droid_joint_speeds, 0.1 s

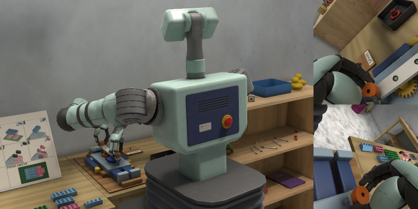R joints 79 17 -79 73 129 -69 -44, 396 112 100, 0 0 -100, -54 84 -1, 32, tips 12 17 104, 20 62 105, 5 61 105. L joints 67 37 -62 63 125 -72 -39, 560 104 99, 0 1 -100, -8 100 1, 19, tips 14 -22 104, 20 -54 105, 5 -55 105. Torso joints 303. Base. Camera -1023 862 754, 80 -54 -27, -56 -83 -2

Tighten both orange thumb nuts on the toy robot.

[0.05, -0.26, 0.08, -0.44, 0.36, -0.68, -0.49, 0.74, 0.000, 0.015, 0.000, 0.000, -0.050, 0.000, 0.000, -0.045, 0.000, 0.12, -0.30, 0.11, -0.58, 0.36, -0.71, -0.59, 0.93, -0.001, 0.085, 0.030, 0.006, -0.046, 0.015, 0.000, -0.044, 0.015, 0.000, 0.000, 0.000, 0.00]
